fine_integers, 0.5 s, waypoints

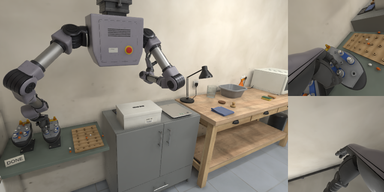R 237 -423 664, 2 -73 68, 82 40 41, 96, tips 15 -12 123, 26 105 124, 5 106 125, -16 106 122, -40 102 103. L 192 442 190, -1 0 -100, -94 33 1, 12, tips 15 -27 124, 22 -65 126, 5 -44 74, -11 -40 66, -27 -38 59. Base. Camera -971 302 813, 83 -43 -34, -45 -89 3
23669,-42269,66420,7445,4073,-8952,9600,1504,-1206,12306,2592,10543,12444,500,10634,12532,-1610,10619,12174,-3972,10203,10318,19190,44222,18991,18164,-25539,-65,1185,1498,-2745,12431,2203,-6478,12582,500,-4383,7373,-1128,-3982,6586,-2708,-3778,5938,0,0,0

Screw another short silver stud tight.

23665,-42286,66426,7444,4073,-8953,9600,1499,-1201,12307,2592,10539,12445,500,10631,12533,-1610,10615,12175,-3972,10200,10320,18998,44112,18962,24923,-19108,-110,1198,1492,-2820,12503,2171,-6440,12584,500,-4373,7315,-1155,-4054,6556,-2709,-3777,5960,-4,-7,1
